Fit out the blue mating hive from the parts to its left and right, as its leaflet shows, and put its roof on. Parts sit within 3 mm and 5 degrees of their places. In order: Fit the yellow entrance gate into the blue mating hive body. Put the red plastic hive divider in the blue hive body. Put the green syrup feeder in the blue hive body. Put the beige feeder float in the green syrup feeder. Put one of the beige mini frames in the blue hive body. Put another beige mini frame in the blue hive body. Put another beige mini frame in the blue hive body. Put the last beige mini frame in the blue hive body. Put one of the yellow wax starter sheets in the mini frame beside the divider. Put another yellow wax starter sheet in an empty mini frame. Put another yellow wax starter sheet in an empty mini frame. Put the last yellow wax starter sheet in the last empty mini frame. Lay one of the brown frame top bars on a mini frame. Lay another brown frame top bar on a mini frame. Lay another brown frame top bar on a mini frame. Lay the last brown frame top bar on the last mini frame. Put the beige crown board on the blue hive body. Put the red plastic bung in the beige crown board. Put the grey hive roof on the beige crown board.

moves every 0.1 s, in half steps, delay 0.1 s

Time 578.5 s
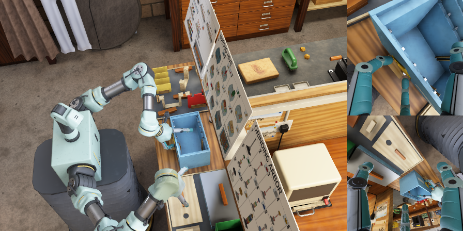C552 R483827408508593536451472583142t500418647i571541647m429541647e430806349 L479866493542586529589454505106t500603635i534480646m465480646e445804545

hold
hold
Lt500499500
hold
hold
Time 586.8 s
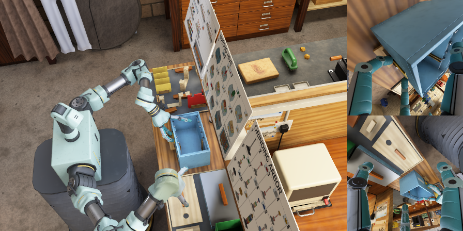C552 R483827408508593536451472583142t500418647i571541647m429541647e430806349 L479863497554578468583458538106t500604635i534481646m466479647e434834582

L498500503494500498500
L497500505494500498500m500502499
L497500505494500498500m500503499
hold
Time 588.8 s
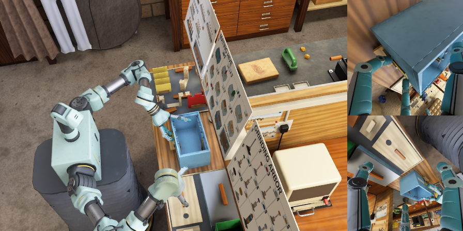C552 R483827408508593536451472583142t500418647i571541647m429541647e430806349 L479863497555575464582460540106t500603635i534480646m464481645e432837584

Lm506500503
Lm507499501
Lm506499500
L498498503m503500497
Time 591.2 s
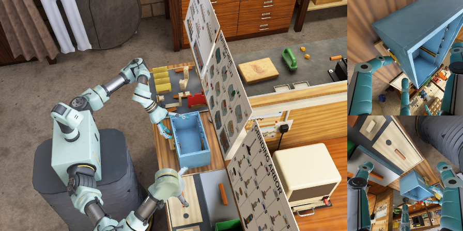C552 R483827408508593536452472583142t500418647i571541647m429541647e430806349 L477856497555575464582460540106t500603635i534480646m466480646e432832584

L490408520
L492428516
L495454511
hold
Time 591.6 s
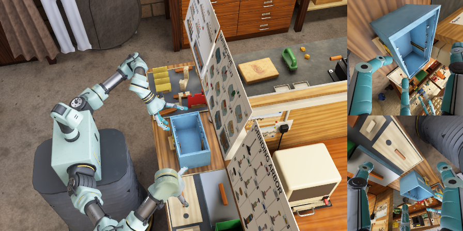C552 R483827408508593536451472583142t500418647i571541647m429541647e430806349 L475842500555575464582459540106t500603635i534480646m466480646e430823585

hold
hold
hold
L505496515t500480510i497502500m503502500
L514494530499498502500t500467511i490506500m510506500
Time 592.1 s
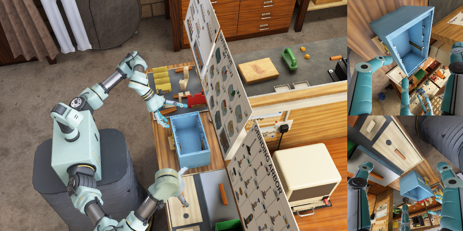C552 R483827408508593536452472583142t500418647i571541647m429541647e430806349 L475839500555575464582460540106t500603635i534480646m466480646e429821585

L525494550498490503500m510506500
L532494564496480507500t500479502i490505500m510506500
L536496569493468510500t500482500i491505500m509505500
L536498569491460513500t500481500i497502500m504502500
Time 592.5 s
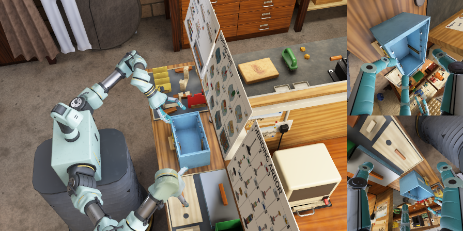C552 R483827408508593536451472583142t500418647i571541647m429541647e430806349 L479838506555576465581461544070t500570646i525486646m475486646e427822588

L535500563490454515500t500481500i497502500m504502500
L531502558490452515500t500485500i497502500
L530504553490452515500t500488500
L528506552490452515500t500488500
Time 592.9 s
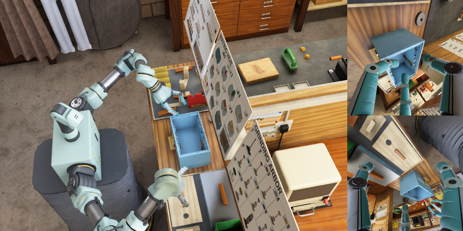C552 R483827408508593536451472583142t500418647i571541647m429541647e430806349 L484839516556579474572470562047t500548646i520488646m480488647e425822589

L528508549490452515500t500488500m501501500
L526508548490452515500t500488500
L525508545490452515500t500488500
L525508545489452517500t500488500
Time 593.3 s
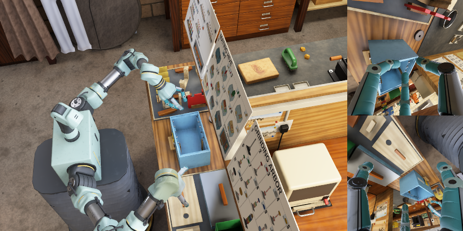C552 R483827408508593536451472583142t500418647i571541647m429541647e430806349 L489840524554582483556479580035t500534646i518490646m481489647e425821589

L525510545489452517500t500498500i497502499m504502499
L525510545489452517500t500492496i487508493m514508493
L527510546490452515500t500498500i499500500m501500500
L527510546490452515500t500490497i492504496m508505496
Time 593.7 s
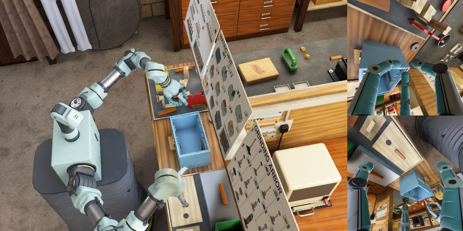C552 R483827408508593536451472583142t500418647i571541647m429541647e430806349 L493842531550586492536488593024t500525646i515492645m485492645e426820588

L528512549492452516500t500502502i508495504m492495504
L529514550492452516500t500500501i501499501m499499501
L533516555492454516500t500502502i507496503m493496503
L537518557490454515500
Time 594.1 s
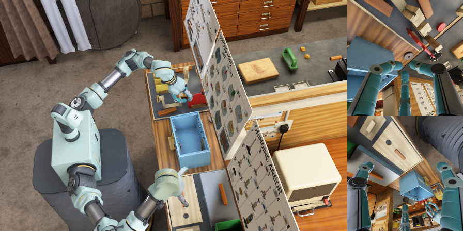C552 R483827408508593536451472583142t500418647i571541647m429541647e430806349 L498844538543590499512495599020t500521646i514492645m486492645e428819586

L541524562491458513500m496498501
L542528561492464512500i502499501
L540530552495476508500
L533528541
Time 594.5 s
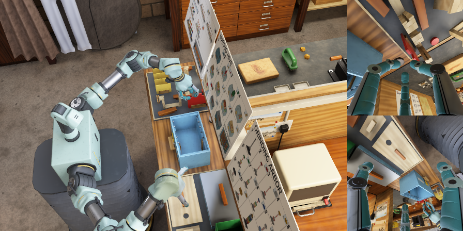C552 R483827408508593536451472583142t500418647i571541647m429541647e430806349 L504848547535593504490500599025t500521646i518490646m482490646e430819583

L521520526
hold
hold
hold
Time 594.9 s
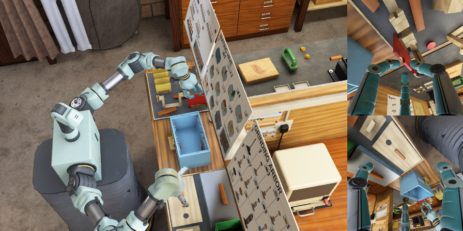C552 R483827408508593536452472583142t500418647i571541647m429541647e430806349 L508852552533594505484501599026t500521646i518489647m482489647e431821582

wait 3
L502508501501498498500
L506518502503498499500
L511526502
L512526503
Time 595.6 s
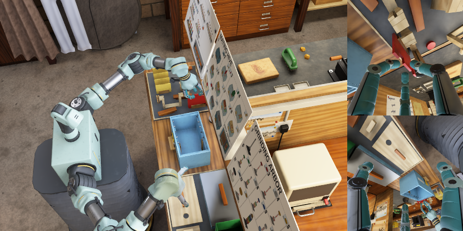C552 R483827408508593536452472583142t500418647i571541647m429541647e430806349 L509853552533594505483500599026t500521646i518489647m482489647e432822582

L509518504
L503510502
hold
hold
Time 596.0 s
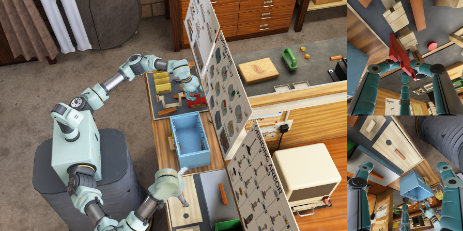C552 R483827408508593536452472583142t500418647i571541647m429541647e430806349 L511857553533594506483499599026t500521646i518489647m482489647e433824582

L497498501
hold
Lt500496500i496502500m504502500
Lt500492500i493504500m507504500
Lt500493497i491505496m509505496
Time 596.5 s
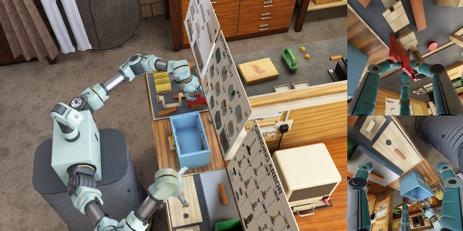C552 R483827408508593536451472583142t500418647i571541647m429541647e430806349 L511857553533594506483499599023t500519646i517490647m483490647e433824582

Lt500498500i497502500m502501500
Lt500498499i497502498m503502498
Lt500489496i487508493m513508493
Lt500479488i475514482m525514482
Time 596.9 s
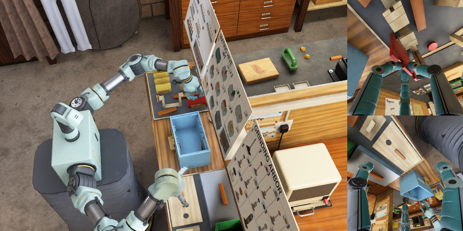C552 R483827408508593536451472583142t500418647i571541647m429541647e430806349 L511857553533594506483499599011t500514646i511493645m489493645e433824582

Lt500477485i473516478m527516478
L497494501i478515482m521515482
L497482501t500478486i477515480m523515480
L497468501
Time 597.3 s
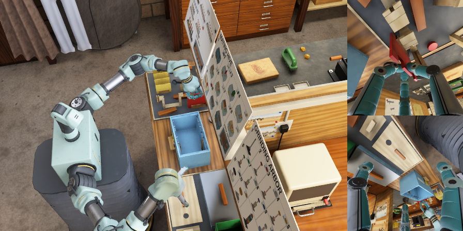C552 R483827408508593536452472583142t500418647i571541647m429541647e430806349 L511857553533594506483499599001t500511644i505495643m495495643e433824582

L496454499
L492444497
L478438483
L461434468
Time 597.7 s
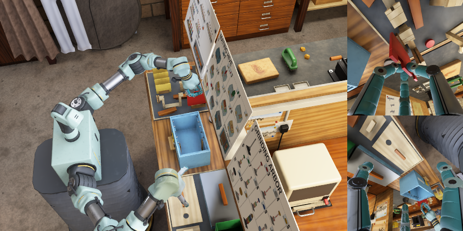C552 R483827408508593536451472583142t500418647i571541647m429541647e430806349 L511851552533594506483500599001t500511644i505495643m495495643e433820581

L444428442
L438420424
L442410410
L453404400
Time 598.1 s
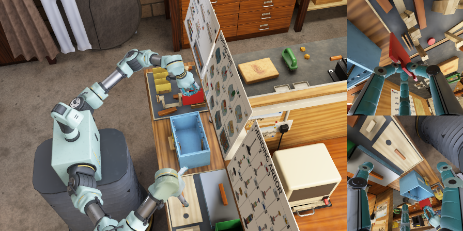C552 R483827408508593536451472583142t500418647i571541647m429541647e430806349 L503840544534594506483499599001t500511644i505495643m495495643e431813579

L466400394500498500500
L478402390
L487416384
L493434376498498499500
